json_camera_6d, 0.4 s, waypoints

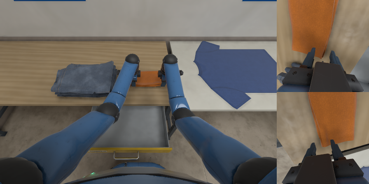R 170 -74 894, -1 42 91, 0 -91 42, 51. L -33 -75 894, 0 43 90, 0 90 -43, 51. Base. Head 0 55. Camera 1545, 0 -57 -82
{"right": {"position": [0.170, -0.074, 0.894], "rotation": [-1.000, -0.001, -0.006, -0.002, -0.907, 0.422], "gripper": 0.051}, "left": {"position": [-0.033, -0.075, 0.894], "rotation": [1.000, 0.005, 0.000, -0.005, 0.905, -0.426], "gripper": 0.051}, "base": [0.000, 0.000, 0.000], "head": [0.000, 0.958]}

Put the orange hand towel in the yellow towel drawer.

{"right": {"position": [0.166, -0.066, 0.919], "rotation": [-1.000, -0.001, -0.006, -0.001, -0.907, 0.421], "gripper": 0.051}, "left": {"position": [-0.035, -0.067, 0.918], "rotation": [1.000, 0.005, -0.001, -0.005, 0.906, -0.424], "gripper": 0.051}, "base": [0.000, 0.000, 0.000], "head": [0.002, 0.959]}
